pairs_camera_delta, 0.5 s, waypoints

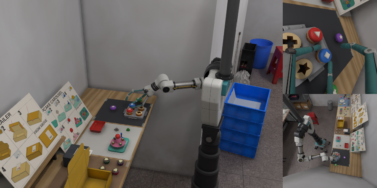R -76 70 2256, -78 55 30, -31 -75 59, 64, tips 0 -36 200, 38 22 199, -30 18 200. Base. Camera 2015, 0 -87 -49

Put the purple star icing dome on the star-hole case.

position x=-21 y=-14 z=-9 rotation rx=+0.5 ry=+2.7 rz=+1.5 grip=+1 thumb thumb_x=+0 thumb_y=-2 thumb_z=+0 index index_x=-3 index_y=-2 index_z=+1 middle middle_x=-3 middle_y=+1 middle_z=+0 | base forward=+0 left=+0 turn_left=+0.0
